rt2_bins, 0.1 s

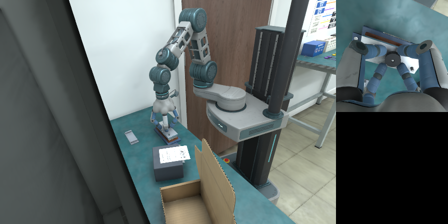R 422 -6 861, 0 0 -100, 24 97 0, 37, tips 0 -28 157, 28 0 157, 0 28 157, -29 0 157. Base. Camera 605 732 1405, -22 -82 -52, -95 31 -9

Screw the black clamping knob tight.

0 128 128 128 127 127 173 196 128 128 128 128 128 128 128 128 128 128 128 128 128 128 128
